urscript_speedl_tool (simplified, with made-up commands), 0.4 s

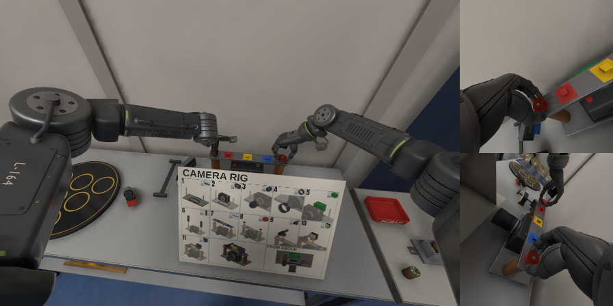R 191 478 470, 0 100 -1, -94 0 33, 23, tips 13 21 104, 20 57 106, 5 56 106, -8 34 55, -18 33 50. L -57 478 500, 0 100 0, 3 0 -100, 26, tips 12 -21 104, 20 -59 105, 5 -60 105, -8 -34 56, -18 -32 50. Base. Camera 1428, 0 70 72, 100 0 0

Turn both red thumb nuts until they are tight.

right: speedl(in_tool([0.002, 0.000, 0.003, 0.02, 0.00, 0.34]), a=5)
right: rq_move(239)
right: set_thumb([0.006, 0.064, -0.026])
right: set_index([-0.003, -0.032, -0.011])
right: set_middle([-0.003, -0.032, -0.014])
right: set_ring([0.000, 0.000, -0.010])
right: set_little([0.001, 0.003, -0.008])
left: speedl(in_tool([-0.001, 0.001, 0.003, 0.00, 0.00, 0.28]), a=5)
left: rq_move(237)
left: set_thumb([0.004, -0.054, -0.017])
left: set_index([-0.004, 0.026, -0.004])
left: set_middle([-0.002, 0.026, -0.008])
left: set_ring([0.000, 0.000, -0.008])
left: set_little([0.001, -0.001, -0.008])
set_base([0.000, 0.000, 0.000])
